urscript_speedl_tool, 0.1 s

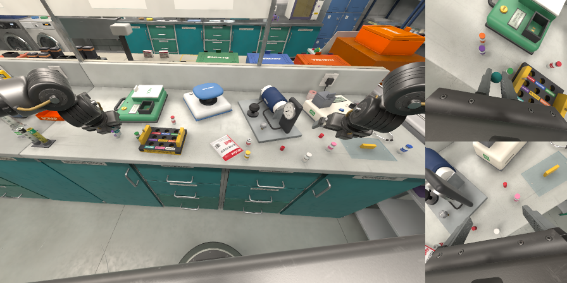R 457 402 405, 25 80 55, 91 0 -41, 110. L -418 437 461, -18 82 54, 95 0 32, 21. Base. Camera 580, 0 76 65, 100 0 0

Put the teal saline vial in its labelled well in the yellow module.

speedl(in_tool([0.000, 0.000, 0.000, 0.00, 0.00, 0.00]), a=5) # right
rq_move(0) # right
speedl(in_tool([-0.048, 0.213, -0.035, -0.10, 0.02, 0.13]), a=5) # left
rq_move(221) # left
set_base([0.000, 0.000, 0.00])
